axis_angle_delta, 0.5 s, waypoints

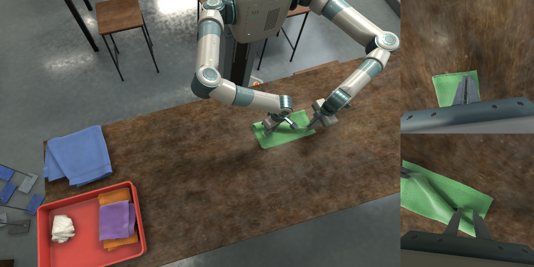R 604 -105 37, 0 0 -100, 27 -96 0, 34. L 636 106 21, -1 -11 -99, 100 4 -1, 4. Base. Camera 1034 -548 1238, -40 8 -91, 28 96 -4

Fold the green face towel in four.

right position: -0.7 -0.2 -1.6; rotation: 0.02 -0.10 0.99 0.7
left position: 0.0 0.0 -0.5; rotation: 0.09 -1.00 0.01 0.2; gripper: 0.2
base: 0.0 0.0 0.0
